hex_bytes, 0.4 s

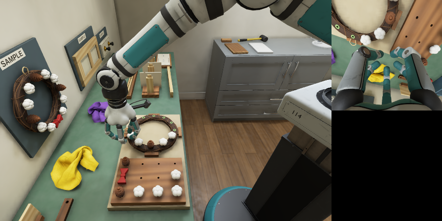R -160 492 468, 0 100 1, -53 0 -85, 35, tips 0 -26 146, 25 -8 146, 15 21 146, -15 20 146, -25 -8 146. Base. Camera 649, -1 62 78, 100 1 0

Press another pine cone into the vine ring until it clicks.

A52BB27F780E81284CC4B8007F480B8127F680B8047FD8077EF8138067EF7F480A800800800
